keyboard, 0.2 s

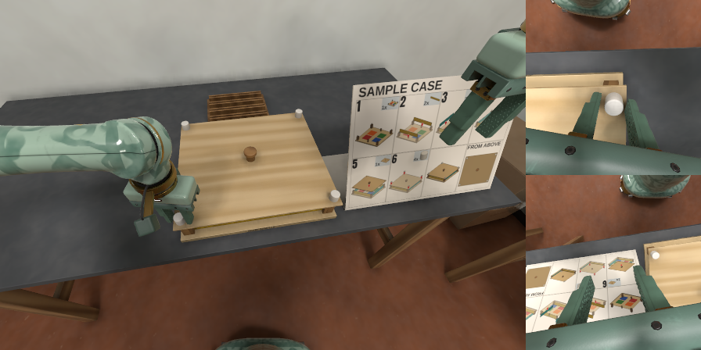R 291 210 243, 1 100 -1, -97 0 -24, 52. L -177 431 224, 0 100 0, -100 0 9, 32. Base. Head 0 52. Camera 516, 0 79 62, 100 0 0

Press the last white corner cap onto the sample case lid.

L> r2 s1
